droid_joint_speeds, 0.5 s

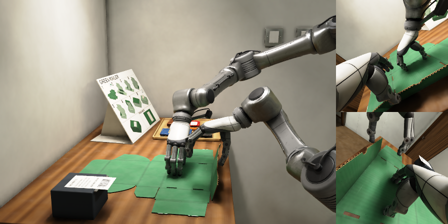R joints 60 38 -75 90 84 -42 -24, 642 -34 18, 1 1 -100, 16 99 1, 82, tips 11 2 134, 25 100 135, 7 100 135, -11 100 131. L joints 31 29 -63 121 -10 -91 74, 558 62 90, 26 0 -97, -97 1 -26, 80, tips 11 -3 134, 25 -99 135, 7 -99 135, -11 -100 131. Torso joints 779. Base. Camera 538 1118 463, 12 -97 -22, -99 -13 -1

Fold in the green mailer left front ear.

[0.00, 0.00, 0.00, 0.00, 0.00, 0.00, 0.00, 0.35, 0.000, 0.002, 0.001, 0.000, 0.000, 0.000, -0.001, -0.001, 0.002, 0.000, 0.000, 0.000, -0.20, 0.31, 0.18, 0.52, 0.34, -0.22, -0.10, 0.23, 0.000, 0.000, 0.000, 0.000, 0.000, 0.000, 0.000, 0.000, 0.000, 0.000, 0.000, 0.000, -0.001, 0.000, 0.000, 0.000]
